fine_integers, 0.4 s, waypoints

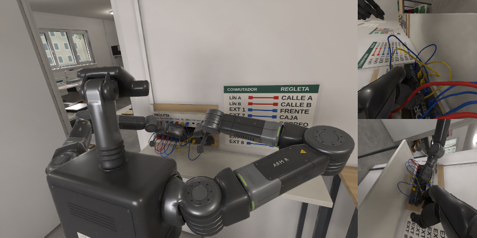R 455 -125 1052, 61 -21 -77, 34 94 1, 9, tips 15 30 124, 16 64 125, 6 44 74, -10 40 66, -21 39 60. L 622 89 961, 76 0 -65, 0 100 0, 8, tips 15 -30 125, 15 -63 126, 6 -43 74, -10 -41 65, -21 -39 60. Base. Camera -258 -326 1456, 84 40 -36, 39 -91 -10
45489,-12528,105153,4265,24123,-1469,878,1547,2996,12448,1560,6368,12541,649,4380,7424,-958,4027,6569,-2109,3879,5971,62226,8874,96145,0,22845,-34,780,1522,-3018,12460,1532,-6274,12573,647,-4323,7405,-1019,-4106,6468,-2094,-3898,6024,0,0,0

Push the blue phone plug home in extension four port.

45466,-12491,105154,4267,24123,-1464,905,1573,3012,12415,1618,6384,12537,643,4358,7357,-966,4032,6554,-2086,3872,5976,62673,8848,95745,2,22868,-30,893,1526,-2954,12491,1512,-6317,12576,643,-4313,7404,-1021,-4094,6560,-2052,-3885,6295,-4,-45,-2
